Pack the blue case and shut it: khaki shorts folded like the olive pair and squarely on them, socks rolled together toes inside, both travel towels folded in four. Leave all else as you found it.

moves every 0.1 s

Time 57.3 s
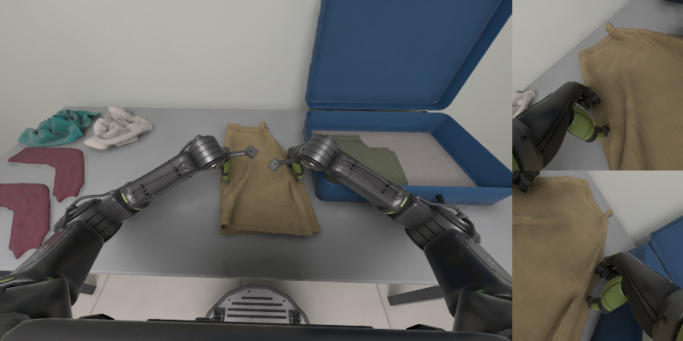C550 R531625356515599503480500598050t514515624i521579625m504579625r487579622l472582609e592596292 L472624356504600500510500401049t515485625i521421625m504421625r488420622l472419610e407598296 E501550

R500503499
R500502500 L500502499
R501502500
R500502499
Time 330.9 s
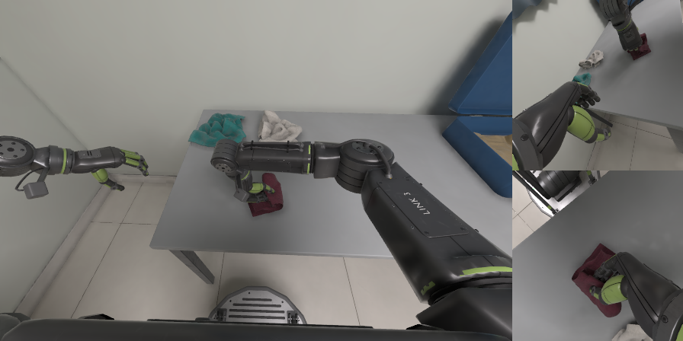C550 R508630338584550524452587487007t516536624i520559625m504558625r487554622l472555609e550571316 L407609336516598512424520439059t515490625i521416626m504416625r488415621l472413609e364553246 E501550

hold
hold
hold
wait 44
R501499499499500503500
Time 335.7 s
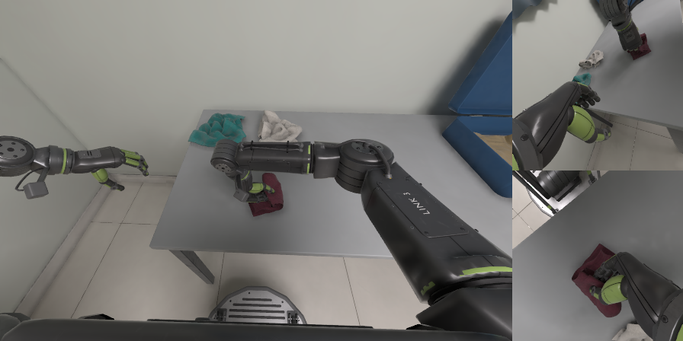C550 R508630338583550524452587487007t516536624i520559625m504558625r487554622l472555609e550571316 L407609336516598512424520439059t515490625i521416626m504416625r488415621l472413609e364553246 E501550

R502498499498500507500
R504498500497500510500
R505498500497500513500
R506498500496500514500
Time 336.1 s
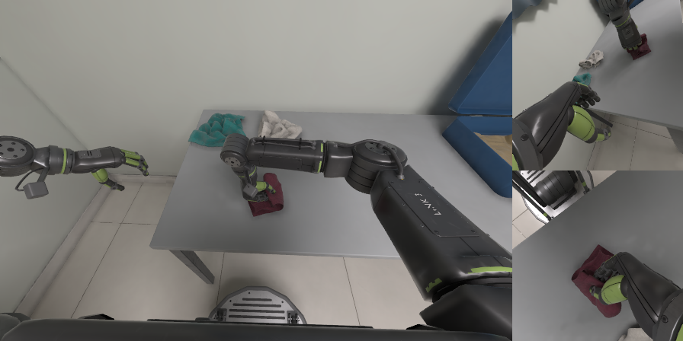C550 R509630338577560522443580484007t516536624i520559626m504558625r487554622l472555609e558572315 L407609336516598512424520439059t515490625i521416626m504416625r488415621l472413609e364553246 E501550

R505498500496500514500
R505499501496500515500
R506499500496500515500
R507499501496500514500
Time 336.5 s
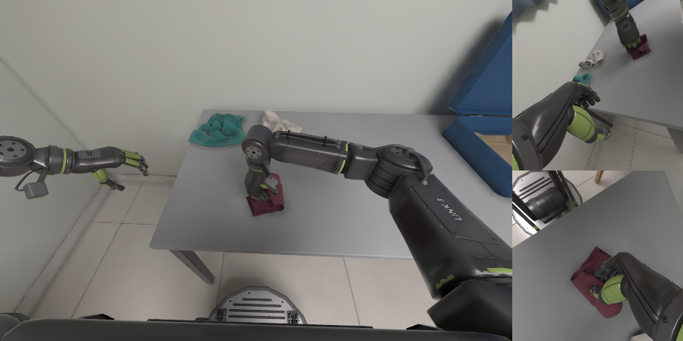C550 R510631339560578517425562479007t516537624i520560626m504559625r487554622l472555609e569574313 L407609336516598512424520439059t515490625i521416626m504416625r488415621l472413609e364553246 E501550

R506499501496500514500e523504493
R507500501496500514500
R508501501496500515500
R508502501496500515500
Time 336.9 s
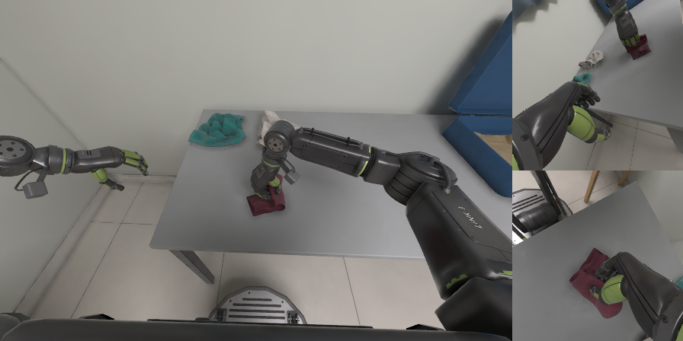C550 R512632339542590512413543475007t516537624i520560626m504559625r487554622l472555609e579577309 L407608336516598512424520439059t515490625i521416626m504416625r488415621l472413609e364553246 E501550

R509502502496500514500
R509503502496500514500
R509503502496501515500
R510503502496500515500
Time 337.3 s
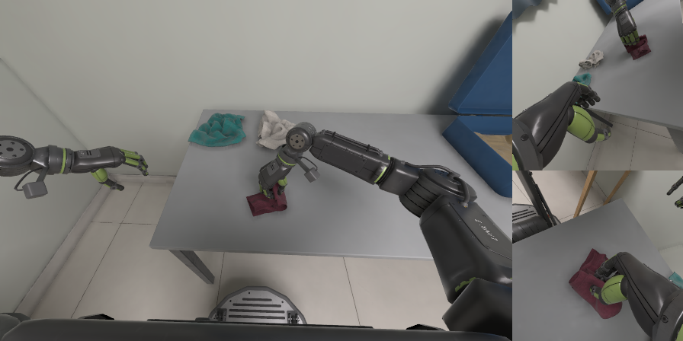C550 R514633340522597506406522473007t516538623i520560626m504559625r487554622l472555609e587581304 L407608336516598512424520439059t515490625i521416626m504416625r488415621l472413609e364553246 E501550

R510504502496500514500
R511504502497500513500
R512505503497500512500i500489496
R511504503497500510500
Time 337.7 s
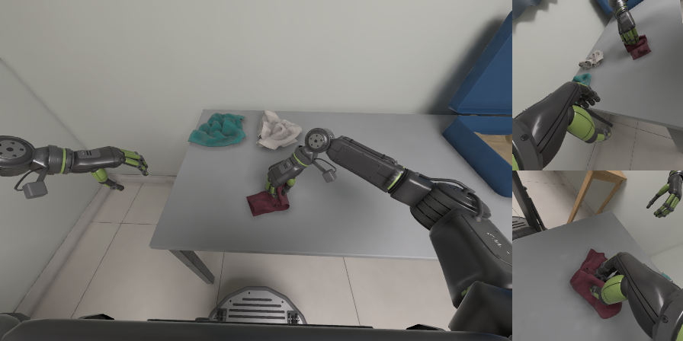C550 R518636341502600501404502473007t516538623i521560626m504559625r487554622l472555609e593586299 L407608336516598512424520439059t515490625i521416626m504416625r488415621l472413609e364553246 E501550

R509503502498500508500
hold
R502500499500500501500
hold
hold
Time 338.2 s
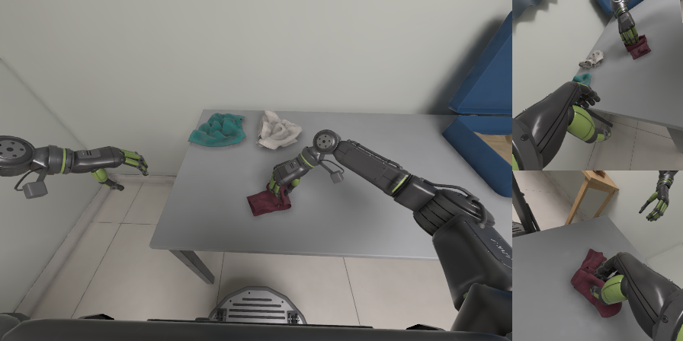C550 R520637342495600499404495473007t516538623i521560626m504559625r487554622l472555609e594588297 L407608336516598512424520439059t515490625i521416626m504416625r488415621l472413609e364553246 E501550

hold
hold
hold
R501500499
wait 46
R502500499m500495498
R504500500t500510497i500492497m500497499r500501500l500502500
R504499500t499499500i500499499m500502500r500507500l500507500
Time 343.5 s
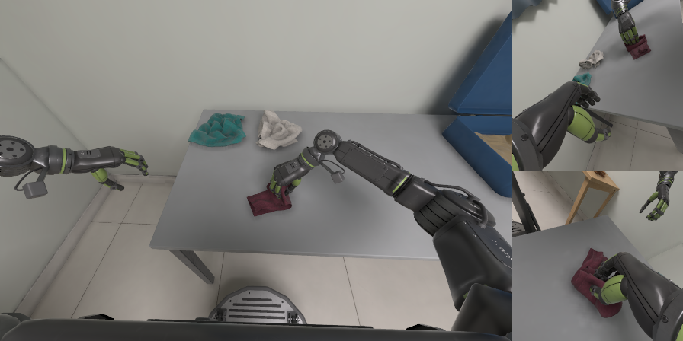C550 R521637342495600499404495473007t516537623i521560626m504559625r487555622l472557609e594588296 L407608336516598512424520439059t515490625i521416626m504416625r488415621l472413609e364553246 E501550

R504499500t499492501i500504500m500506500r500508499l498511500
R504499500t499491501r500509500l500509500
R503498500t499488501i500508500m500509500r500510500l500509500
R502498500t500491500r500506500l501505500
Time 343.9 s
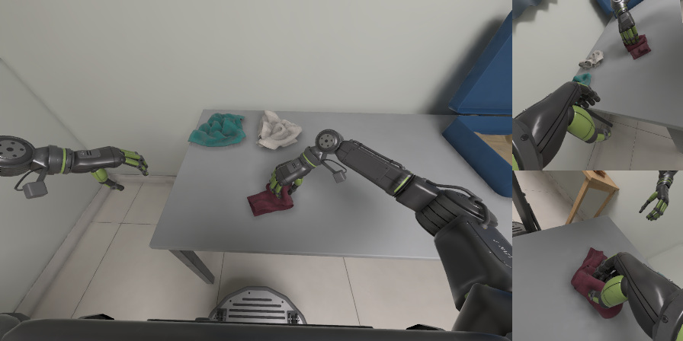C550 R522636342495600498404495473027t515526625i521567626m504568625r487567622l472569609e595587296 L407608336516598512424520439059t515490625i521416626m504416625r488415621l472413609e364553246 E501550

R502496500500499500500i499509499m499508500r500506500l501506500
R502494500t500497500i500505499m500503500r500504500l500505500
R501493499500499499500t500498500i500503500m500502500r500504500l500504500
R501492499t500497500i500502500m500502500r500504500l500504500
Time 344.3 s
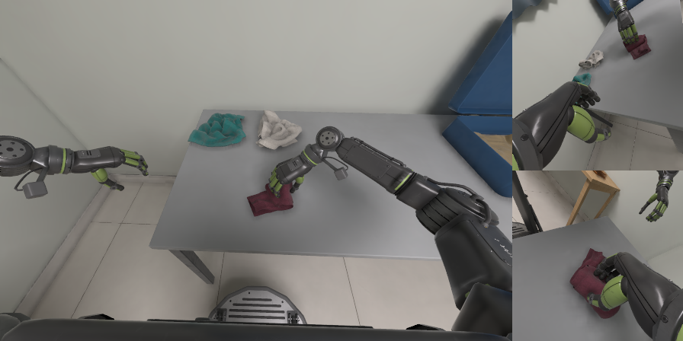C550 R522634342496600498404496471037t515521624i521574625m504573625r487573622l472575609e595587297 L407608336516598512424520439059t515490625i521416626m504416625r488415621l472413609e364553246 E501550

R500490499501499498500
R500489499502499497500t500497500i500502500m500503500r500503500l500503500e500491505
R498489498501498497500e499490506
R496488498501498497500t500497500i500502500m500502500r500503500l500503500
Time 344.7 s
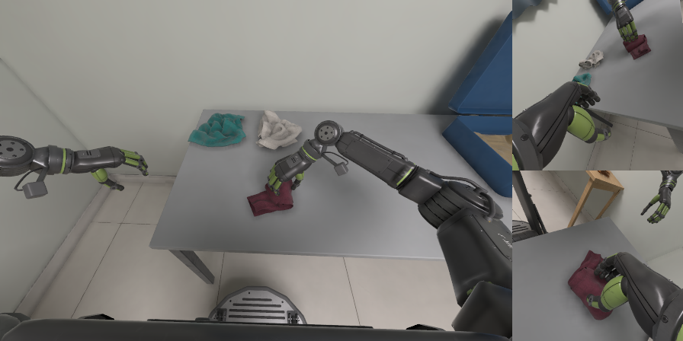C550 R522631342499600500405499470042t515519624i521576625m504576625r487576622l472578609e595583298 L407608336516598512424520439059t515490625i521416626m504416625r488415621l472413609e364553246 E501550

R494489497501498496500r500502500l500502500
R493490496502498496500t500498500i500502500m500502500r500502500l500502500
R493495496502498496500m500501500
R492498497502499496500t500498500m500501500r500501500
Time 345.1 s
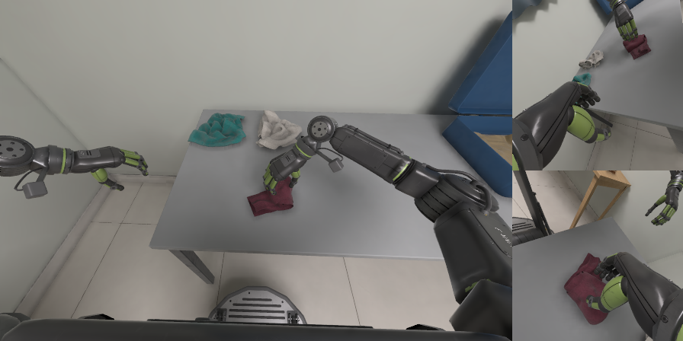C550 R519627341506600502406507467046t515516624i521578625m504578625r487578622l472580609e593581301 L407608336516598512424520439059t515490625i521416626m504416625r488415621l472413609e364553246 E501550

R490499496501499495500
R490499495501498495500i500501500m500501500r500501500l500501500
R491500496501498497500
R493500497501499498500
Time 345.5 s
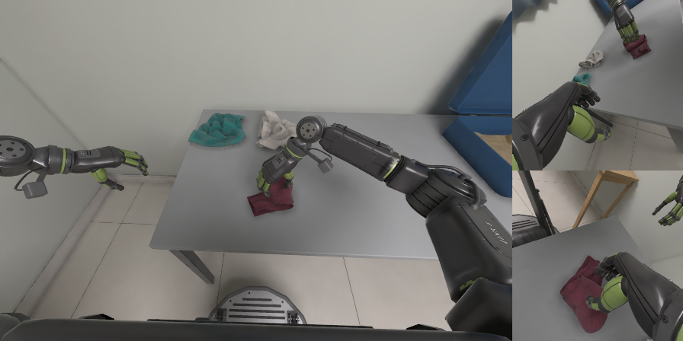C550 R514627340512599504407513465049t514515624i521579625m504579625r487579622l472581610e589580304 L407608336516598512424520439059t515490625i521416626m504416625r488415621l472413609e364553246 E501550

hold
R500499498
hold
R501499499
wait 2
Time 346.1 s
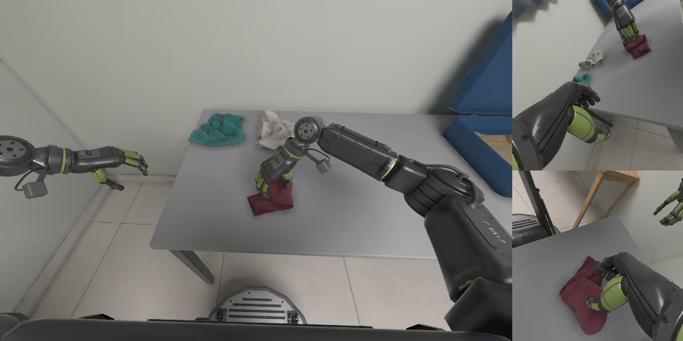C550 R514627339513599504407513465049t514515624i521579625m504579625r487579622l472581610e588580304 L407608336516598512424520439059t515490625i521416626m504416625r488415621l472413609e364553246 E501550

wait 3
R501501500
R501503500501499499500
R501507499501499498500
R502509499501499498500t501500500i500499500m500499500r500499500l500499500
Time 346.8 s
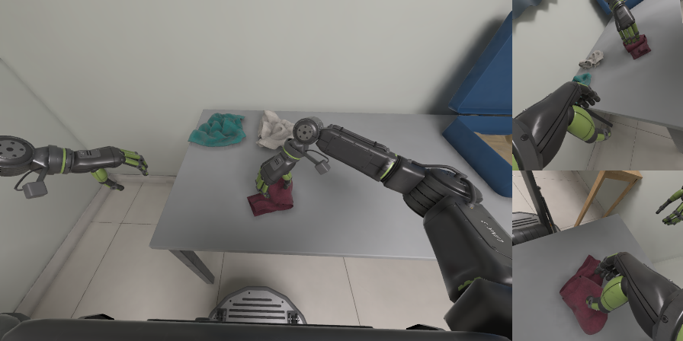C550 R514629340514599505408515464049t514515624i521579625m504579625r487579622l472581610e588580304 L407608336516598512424520439059t515490625i521416626m504416625r488415621l472413609e364553246 E501550

R502509500
R501508500501500498500t500502500
R501507499501499498500t500501500
R501506499501499498500t500501500r500496500l500496500
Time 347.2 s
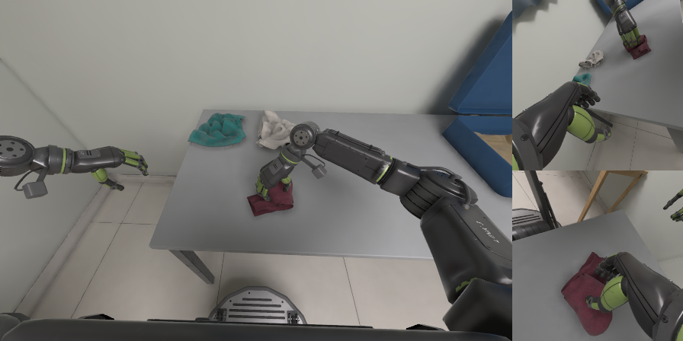C550 R514633340517598506409518463047t515516624i521578625m504578625r487578622l472580609e587582304 L407608336516598512424520439059t515490625i521416626m504416625r488415621l472413609e364553246 E501550

R501506499i500499500r500499500l500499500
R501505499t500501500i500500501r500497500l500497500
R501504499t500505500i500498500m500498500r500496500l500496500
R500504499t500501500i500499500m500499500r500499500l500499500
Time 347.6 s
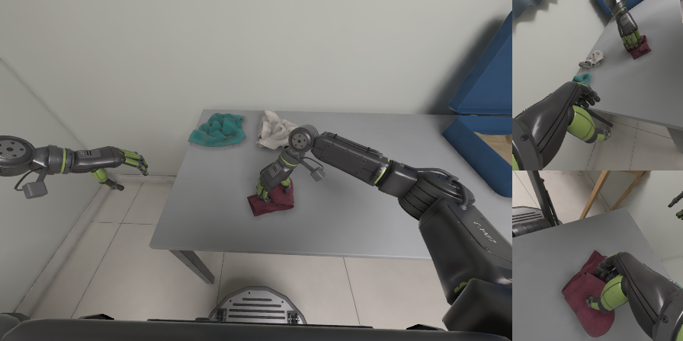C550 R515636340518598507409519463045t515517624i521577626m504577625r487575622l472576610e586583304 L407608336516598512424520439059t515490625i521416626m504416625r488415621l472413609e364553246 E501550

R500504499t500504500i500497500m500498500r500497500l500497500
R500503499500500501500t500501500i500499500m500499500r500499500l501499500
Rt500505500i500497500m500498500r500497500l501497500
R501500500t499500500i500499500m500499500r500499500l500500499
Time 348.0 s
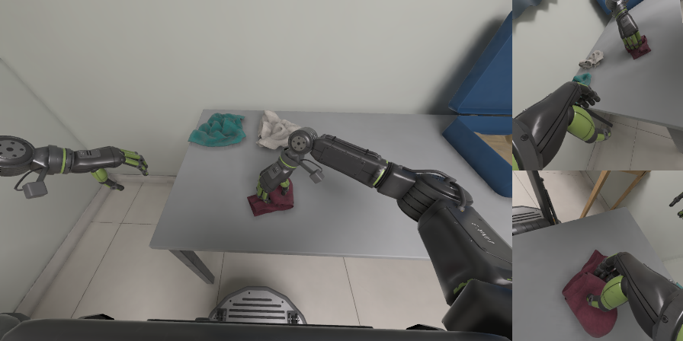C550 R514637340517598507409519463040t515520625i521575625m504575625r487572622l473574610e586583304 L407608336516598512424520439059t515490625i521416626m504416625r488415621l472413609e364553246 E501550

R501500500500500501500t500505500i500497500m500499500r500497500l500497500
Rt501509498i500495499m500497499r500497500
R501500499500500501500t501512497i500493499m500496499l500497500
Rt501510498i500494499m500496500r500497500l500497500
